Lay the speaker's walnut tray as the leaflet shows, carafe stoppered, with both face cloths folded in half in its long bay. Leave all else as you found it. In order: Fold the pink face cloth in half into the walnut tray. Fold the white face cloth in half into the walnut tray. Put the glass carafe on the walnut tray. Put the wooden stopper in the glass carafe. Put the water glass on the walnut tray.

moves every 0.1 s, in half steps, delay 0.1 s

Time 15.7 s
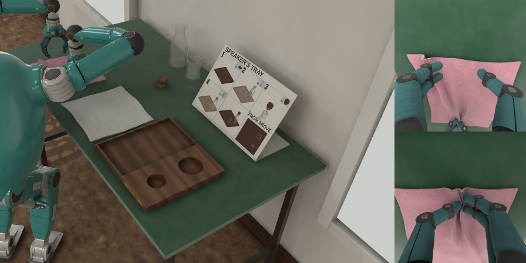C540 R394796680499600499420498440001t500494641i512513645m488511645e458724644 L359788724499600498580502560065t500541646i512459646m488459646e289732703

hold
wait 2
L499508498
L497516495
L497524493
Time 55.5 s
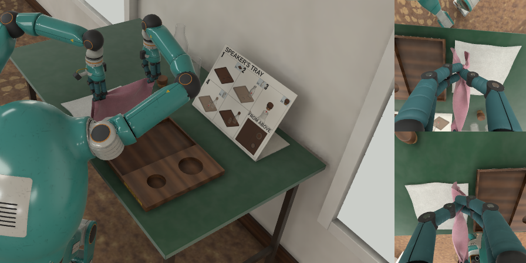C540 R478753629500600500561500421000t500495642i512499642m488508645e512716568 L432753592500600501439500579000t500508643i512496645m488492645e358697613

L499500503 B478478500
B482481500
B486485500
B490489500
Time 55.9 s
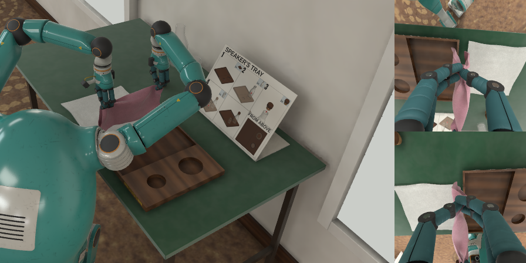C540 R486753618500600500561500421000t500495642i512499642m488508645e521716557 L440753582500600501439500579000t500508643i512496645m488492645e367697602

B494494500
B497498500
hold
hold
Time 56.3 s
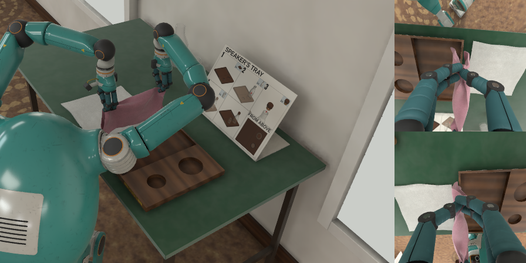C540 R488753616500600500561500421000t500495642i512499642m488508645e523716554 L442753580500600501439500579000t500508643i512496645m488492645e370697598

hold
hold
hold
hold
